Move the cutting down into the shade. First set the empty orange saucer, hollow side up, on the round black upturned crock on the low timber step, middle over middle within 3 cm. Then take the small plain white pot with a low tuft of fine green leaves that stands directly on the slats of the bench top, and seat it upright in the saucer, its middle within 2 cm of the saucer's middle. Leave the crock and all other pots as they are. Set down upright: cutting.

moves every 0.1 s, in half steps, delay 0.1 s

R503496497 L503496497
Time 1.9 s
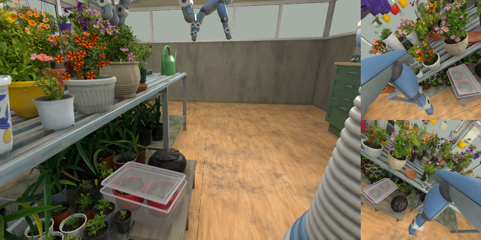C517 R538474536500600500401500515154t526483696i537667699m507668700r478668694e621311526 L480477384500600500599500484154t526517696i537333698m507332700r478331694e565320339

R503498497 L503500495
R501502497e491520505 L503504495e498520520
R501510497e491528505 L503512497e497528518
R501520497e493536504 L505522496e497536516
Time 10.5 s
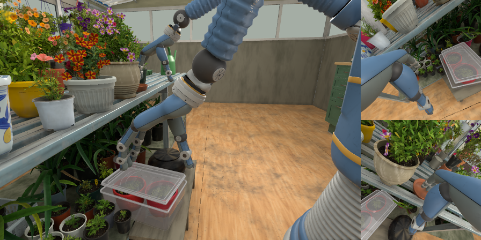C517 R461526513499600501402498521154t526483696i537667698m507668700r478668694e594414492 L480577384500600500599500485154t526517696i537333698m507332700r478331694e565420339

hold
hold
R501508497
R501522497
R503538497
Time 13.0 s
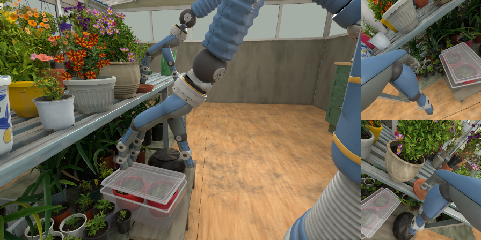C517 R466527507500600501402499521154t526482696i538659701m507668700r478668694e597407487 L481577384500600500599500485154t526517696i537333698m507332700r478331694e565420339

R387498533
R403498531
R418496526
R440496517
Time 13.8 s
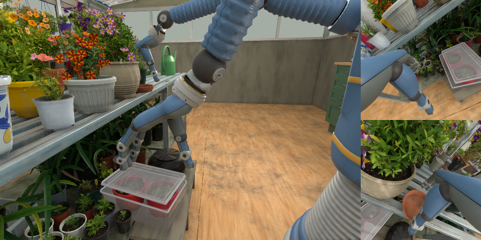C517 R442527515500600500402500521154t526482696i537667698m507668700r478668693e581439490 L480577384500600500599500485154t526517696i537333698m507332700r478331694e565420339

hold
R497502497
R492512494502500499500
R492524494
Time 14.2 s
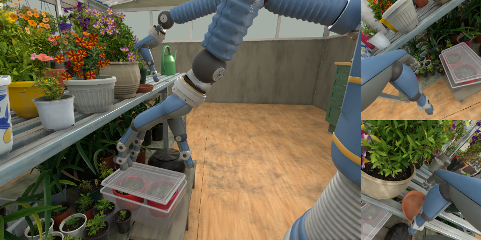C517 R441527515499600500402498521154t526482696i537667698m507668700r478668693e581438490 L480577384500600500599500485154t526517696i537333698m507332700r478331694e565420339

R496534495
R501540497
R505540496
R507536496
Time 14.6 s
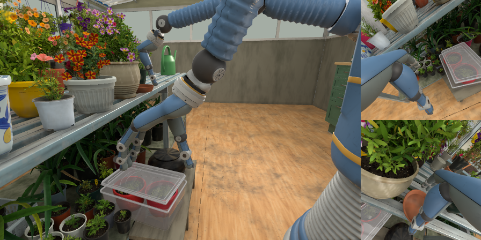C517 R440533514500600501402499521154t526482696i537667698m507668700r478668693e579444489 L480577384500600500599500485154t526517696i537333698m507332700r478331694e565420339

R511528494
R511516496
hold
hold
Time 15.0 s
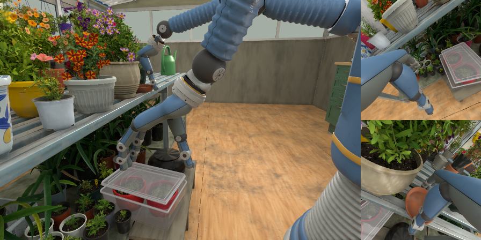C517 R441538514499600501402499521154t526482696i537667698m507668700r478668693e579445489 L480577384500600500599500485154t526517696i537333698m507332700r478331694e565420339

R505496496t500504501i500496501m500496500r500495500
Rt500512502i500488501m500488500r500488500
Rt500510501i500487501m500488500r500488500
Rt500502501i500489500m500488500r500488500
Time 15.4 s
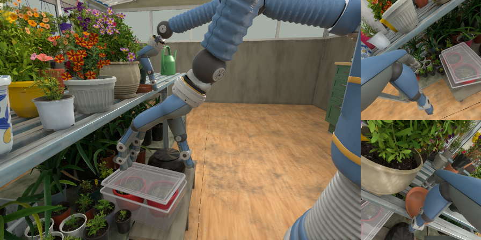C517 R441538514499600501402499521145t527488697i537658700m507660700r478659693e579445490 L480577384500600500599500485154t526517696i537333698m507332700r478331694e565420339

Rt500503501i500499500m500501500r500495500
Rt500516503i500495502m500500501
Rt501531504i500490502m500497500
Rt501537504i499481503m500491500
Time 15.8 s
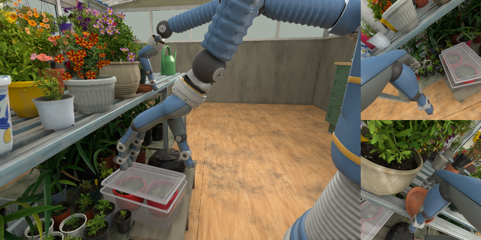C517 R441538514500600501402500521142t526490698i537659699m507657700r478652693e579446489 L480577384500600500599500485154t526517696i537333698m507332700r478331694e565420339

R506494498t501532503i499478503m500490500
R505482496m500489500
R505468496
R505452496
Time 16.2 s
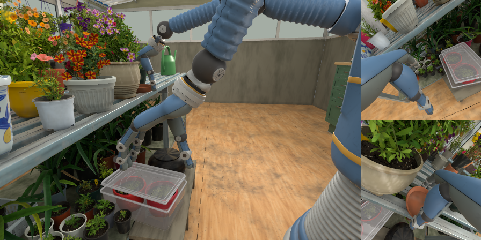C517 R441538514499600501402499521139t527494699i537659699m507657700r478652693e579445490 L480577384500600500599500485154t526517696i537333698m507332700r478331694e565420339

R505440496
R505448496
R507464496
R505480496
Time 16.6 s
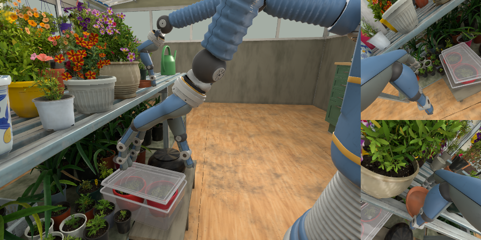C517 R441532514499600501402499521139t527493699i537659699m507657700r478652693e580442489 L480577384500600500599500485154t526517696i537333698m507332700r478331694e565420339

hold
hold
hold
hold
R521486493
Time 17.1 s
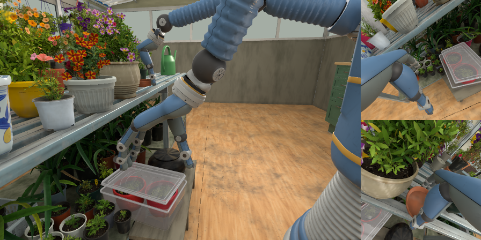C517 R441531514499600501402499521139t527493699i537659699m507657700r478652693e580442489 L480577384500600500599500485154t526517696i537333698m507332700r478331694e565420339

R539482490
R566474483
R584470480
R604470476
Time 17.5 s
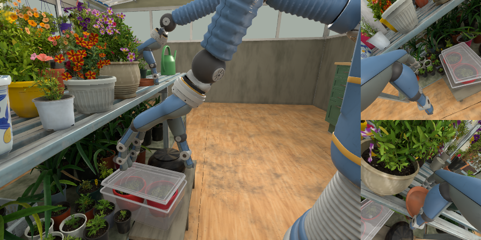C517 R444530513499600501402498521139t527494699i537659699m507657700r478652693e583433490 L480577384500600500599500485154t526517696i537333698m507332700r478331694e565420339

R621476472e559398502
R635482470499502496500
R645488467499504496500
R647498468498506494500
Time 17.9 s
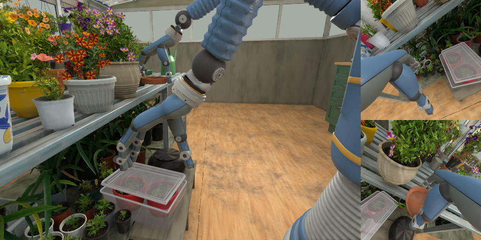C517 R464527509496600501403496522139t527493699i537659699m507657700r478652693e595412489 L481577384501600500599499484154t526517696i537333698m507332700r478331694e565420339

R644514471500508494500
R631540482500510492500
R608574497500510492500
R580602515500512492500t500529502i499477503m501490500
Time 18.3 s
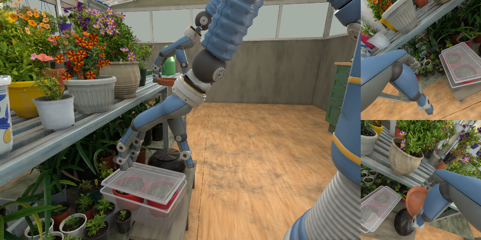C517 R486530506495600502404495527139t527493699i537659699m507657700r478652693e605396482 L481577384500600500599500485154t526517696i537333698m507332700r478331694e565420340

R549624529500510492500
R526634536500510494500
R513634540501510496500
R508634539501510497500
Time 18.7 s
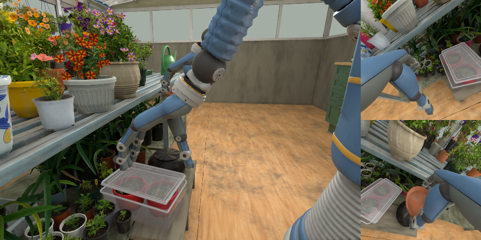C517 R494550510498600501405498532138t527493698i537658699m507656700r478652693e600401480 L480577384500600500599500485154t526517696i537333698m507332700r478331694e565420340

R502632541502510499500
R497632543502510499500
R489632543503512501500
R483630545503512501500
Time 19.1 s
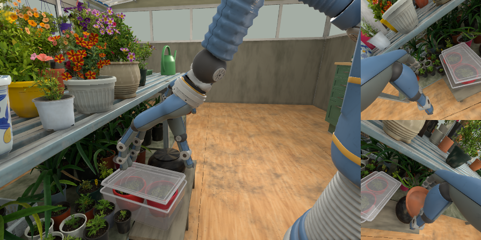C517 R495572517500600501407499537138t527493698i537658699m507656700r478652693e590416483 L480577384500600500599500485154t526517696i537333698m507332700r478331694e565420339

R475630546503512503500
R469626548503510503500 L507498489
R461626548503510503500 L518498478
R454622548503510503500 L534500454
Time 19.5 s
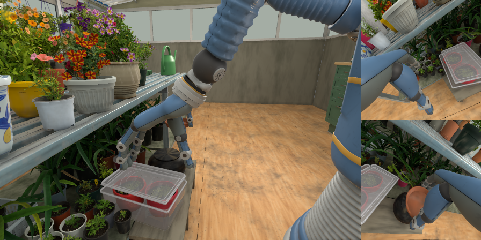C517 R490594524500600500410500543138t527493698i537658699m507656700r478652693e581435485 L481577384500600500599500484154t526517696i537333698m507332700r478331694e565420339

R445618547503510503500 L553500429
R439616544504510505500 L569500407
R433614542 L581500391
R439616538 L589500382
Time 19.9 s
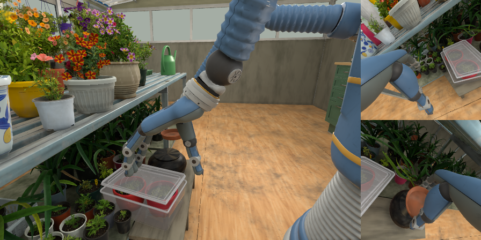C517 R482615532502600500412502547138t527493698i537658699m507656700r478652693e576459489 L488577373498600500599502485154t526517696i537333698m507332700r478331694e563418326

R453620530 L592502379
R469614520 L592504379
R486598509 L592504379
R495574504 L590504379
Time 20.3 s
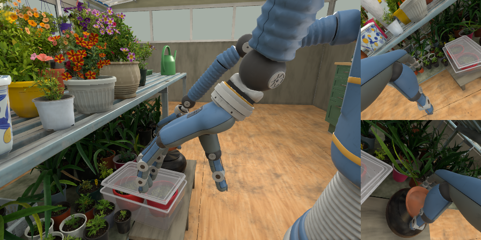C517 R474635536503600500412502548138t527493698i537658699m507656700r478652693e577489492 L502577355497600501599503484154t526517696i537333698m507332700r478331694e564416302

R500548500 L587502384e525500387
R499532498t500516502i499488502m500495500 L576502396e526502402
Rt500501500i500499500m500499500 L562502418e523502428
Rt500499500i500501500m500501500r500502500 L543502443e515500462
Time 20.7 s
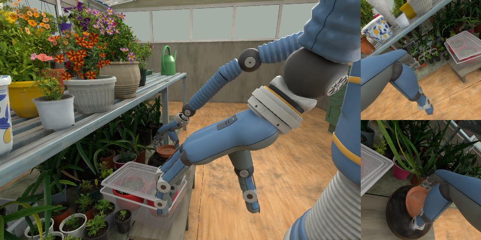C517 R474644537501600501412500548138t527493698i537658699m507656700r478652693e581505492 L513577340498600501599502484154t526517696i537333698m507332700r478331694e569416281

R504494499t500499500i500503500m500503500r500503500 L523500467e505498490
Rt500499501m500504500r500504500 Le499496509
Rt500497500i500502501m500507500r500510500
Rt500493499i500502501m500509500r500514500
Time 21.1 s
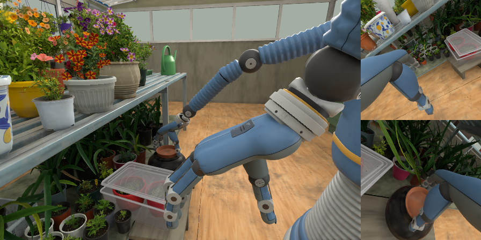C517 R473644537499600502412498548147t527488698i538661699m507660700r478656694e581506492 L518577333499600501599501484154t526517696i537333698m507332700r478331694e572416274

Rt500492498i500503500r500509500
Rt500495499i500504499r500505500
Rt500499500
Rt500502501r500501500 L504496499
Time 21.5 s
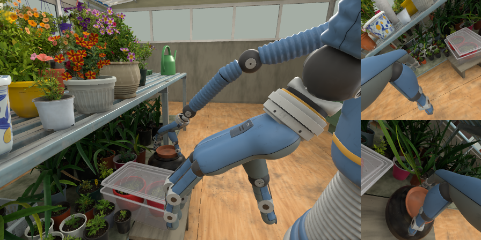C517 R473645537499600502412498548154t526480696i538666699m507668700r478668694e581506492 L519577333500600500599500485154t526517696i537333698m507332700r478331694e572415275

R504494499t500502501 L504494499
hold
hold
hold
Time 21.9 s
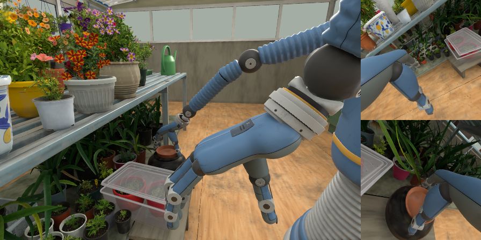C517 R473645537499600502412498548154t527482696i538666699m507668700r478669694e581506492 L519577333500600500599500485154t526517696i537333698m507332700r478331694e572415275

R504496499
hold
R504494499
R502478499
R501458497
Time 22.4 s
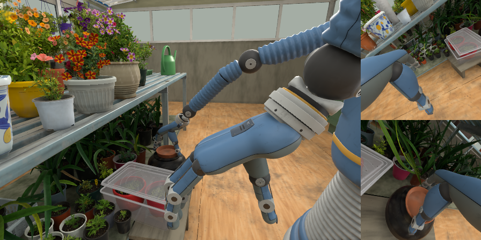C517 R473645537499600502412498548154t527483696i538666699m507668700r478669694e581506492 L519577333500600500599500485154t526517696i537333698m507332700r478331694e572415275

R502428493
R507406483
R518398457
R532400427501498497500
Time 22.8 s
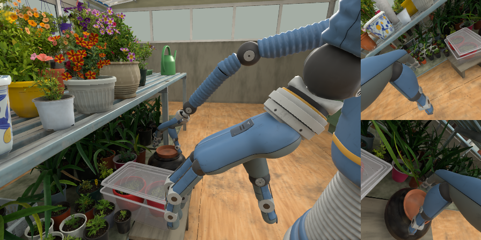C517 R473637537498600502413497548154t527483696i538666699m507668700r478669694e578495491 L519577333500600500599500485154t526517696i537333698m507332700r478331694e572415275

R544410400504494499500
R552418385508488500500
R554422378511482501500
R555426374513478502500e489414365
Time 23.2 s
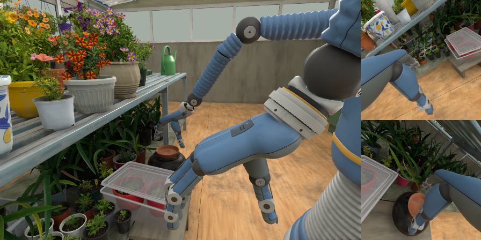C517 R478622524495600504412493546154t527483696i538667699m507668700r478669694e572471478 L519577333500600500599500485154t526517696i537333698m507332700r478331694e572415276

R552426372518472503500e497426358
R550428371520468504500e504440354
R543426371523464505500e513440374
R539428372525464507500t500506502i499497501m500496500r500496500e519434406
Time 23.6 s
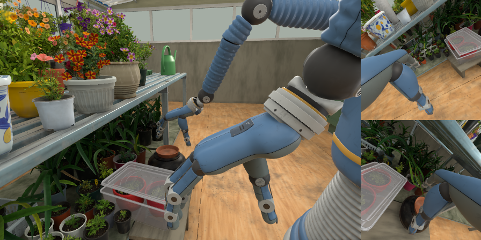C517 R485611508489599511407486535154t527483696i538667699m507668700r478669694e571457455 L519577333500600500599500485154t526517696i537333698m507332700r478331694e572415276

R534426374526462509500t500515502i499488501m500488500r500488500e521432439
R531428373526462509500m500488500r500488500e522428464
R527426374526460511500t500511500i500490500m500488500r500488500e522428485
R523426373526460511500t500508499i500491499m500488500r500489500e521428502
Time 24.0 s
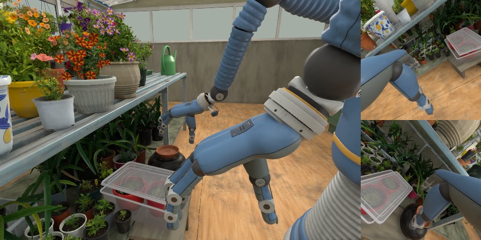C517 R491598486478594525404475511134t527496699i537655700m507658700r478658694e575446439 L519577332500600500599500485154t526517696i537333698m507332700r478331694e572415276

R517424375524460511500t500504500i500497500m500498500r500494500e520430517
R513422376524460511500m500498500e518434530
R508420378524460511500t500504500i500498500m500499500r500498500e517438541
R505420377524460511500t500516501i500490501m500494500e516444550
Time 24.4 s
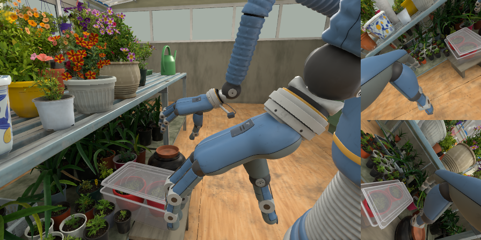C517 R494586467465588533406468486122t527502698i537650700m507650700r478649694e579434438 L519577332500600500599500485154t526517696i537333698m507332700r478331694e572415276

R499418377524460511500t500501500i500497500m500497500e516448556
R495418378523460512500e512458565
R491416379523460514500e512464563
R487414380523458514500e510468553
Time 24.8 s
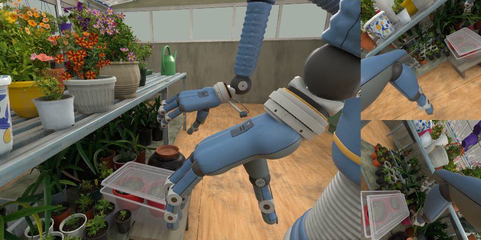C517 R493573449452579537414466462112t527507699i537645700m507646700r478647694e582425443 L519577332500600500599500485154t526517696i537333698m507332700r478331694e572415276

R487412380524458516500e513470534
R487412380526458515500e513472521
R487412380526460515500e514474512
R486414381526460515500e517472495
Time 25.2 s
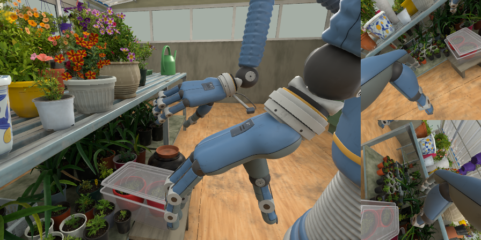C517 R491560430438570536427467440115t527505698i537646700m507646700r478647694e585419448 L519577332500600500599500485154t526517696i537333698m507332700r478331694e572415276

R486414381524460516500e514476504
R486412381524458516500e517474495
R486414383524460516500e513478502
R485412385524460516500e514478504
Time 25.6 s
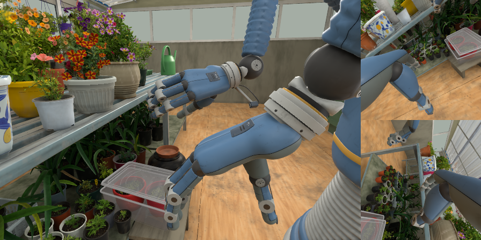C517 R488548413428561533442472424115t527505698i537646700m507646700r478647694e588413447 L519577332500600500599500485154t526517696i537333698m507332700r478331694e572415276

R482414384524462516500e515480495
R479414385524462516500e516482484
R470420386521464514500e505494496
R460424385521466512500e497504499
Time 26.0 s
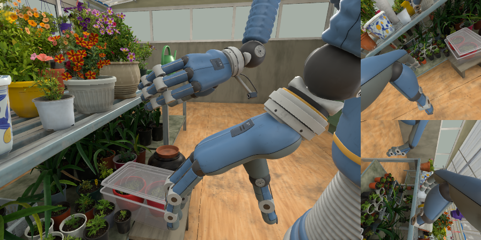C517 R484533392416549523464481409115t527505698i537646700m507646700r478647694e592408444 L519577332500600500599500485154t526517696i537333698m507332700r478331694e572415276

R440434391518468511500
R420446399516472512500
R400466414511478509500
R383484434506484506500
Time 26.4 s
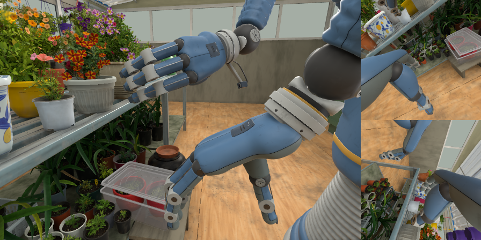C517 R475522374410542514481492402115t527505698i537646700m507646700r478647694e593407441 L519577332500600500599500485154t526517696i537333698m507332700r478331694e572415276

R371498463
R369504489e432610530
R389510506
R414514512
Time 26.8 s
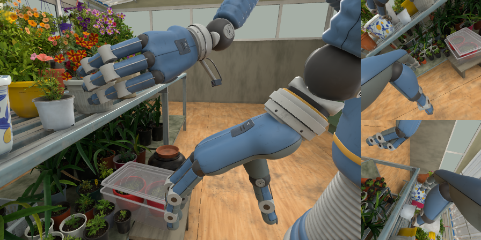C517 R455521365409540511486496401115t527505698i537646700m507646700r478647694e586418438 L519577332500600500599500485154t526517696i537333698m507332700r478331694e572415276

R449514512
hold
hold
hold
